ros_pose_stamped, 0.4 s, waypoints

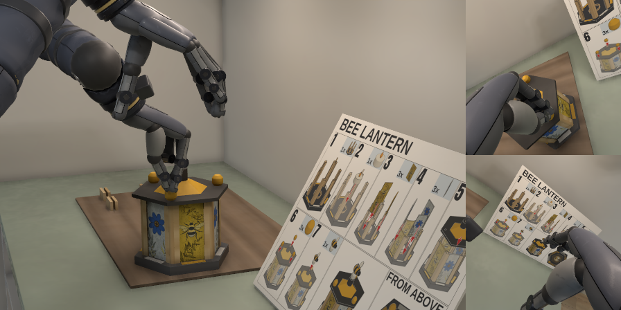R 551 -280 315, 0 0 -100, 100 0 0, 96, tips 15 -12 123, 21 106 124, 4 106 125, -13 107 122, -28 104 102. L 590 -53 157, 2 -2 -100, -93 -38 -1, 0, tips 14 -46 123, 22 -49 125, 5 -46 122, -10 -40 62, -21 -40 56. Camera 388 -1223 470, 25 94 -22, 97 -26 -1
right_pose: {position: {x: 0.5509, y: -0.2803, z: 0.3152}, orientation: {x: 0.707, y: 0.707, z: 0.001, w: 0.001}}
right_gripper: {position: 0.0960}
right_thumb: {thumb_x: 0.0149, thumb_y: -0.0120, thumb_z: 0.1231}
right_index: {index_x: 0.0211, index_y: 0.1056, index_z: 0.1242}
right_middle: {middle_x: 0.0039, middle_y: 0.1063, middle_z: 0.1253}
right_ring: {ring_x: -0.0125, ring_y: 0.1067, ring_z: 0.1216}
right_little: {little_x: -0.0282, little_y: 0.1043, little_z: 0.1022}
left_pose: {position: {x: 0.5899, y: -0.0525, z: 0.1569}, orientation: {x: 0.830, y: -0.558, z: 0.014, w: 0.001}}
left_gripper: {position: 0.0000}
left_thumb: {thumb_x: 0.0144, thumb_y: -0.0455, thumb_z: 0.1228}
left_index: {index_x: 0.0222, index_y: -0.0494, index_z: 0.1253}
left_middle: {middle_x: 0.0052, middle_y: -0.0464, middle_z: 0.1220}
left_ring: {ring_x: -0.0101, ring_y: -0.0400, ring_z: 0.0615}
left_little: {little_x: -0.0210, little_y: -0.0398, little_z: 0.0556}

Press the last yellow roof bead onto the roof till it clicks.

right_pose: {position: {x: 0.5542, y: -0.2796, z: 0.3142}, orientation: {x: 0.707, y: 0.707, z: 0.000, w: 0.000}}
left_pose: {position: {x: 0.5905, y: -0.0460, z: 0.1532}, orientation: {x: 0.833, y: -0.553, z: 0.001, w: 0.001}}
left_thumb: {thumb_x: 0.0165, thumb_y: -0.0595, thumb_z: 0.1169}
left_index: {index_x: 0.0207, index_y: -0.0406, index_z: 0.1212}
left_middle: {middle_x: 0.0049, middle_y: -0.0425, middle_z: 0.1208}
left_ring: {ring_x: -0.0101, ring_y: -0.0409, ring_z: 0.0604}
left_little: {little_x: -0.0209, little_y: -0.0405, little_z: 0.0543}
